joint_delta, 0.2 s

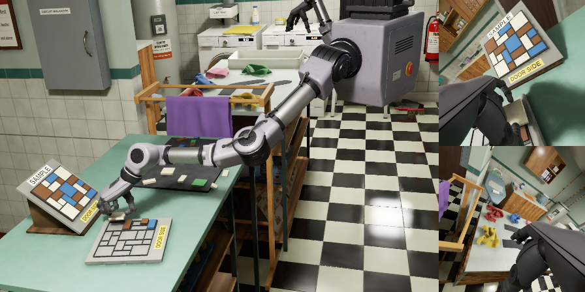R joints 65 23 87 23 -115 -1, 611 -426 402, 0 0 -100, 100 0 0, 96, tips 15 -12 123, 26 105 124, 5 106 125, -16 106 122, -40 102 103. L joints 12 56 61 31 -54 33, 429 786 43, -5 5 -100, -65 -76 -1, 26, tips 15 -17 109, 23 -72 110, 5 -45 64, -12 -43 57, -28 -40 51. Torso joints 789. Base. Camera -705 1423 783, 66 -64 -39, -72 -70 -7

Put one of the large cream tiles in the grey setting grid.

R500500500500500500500 L514499456503527476484t501492498i499508497m500500500r500501501l500500501 B500500500
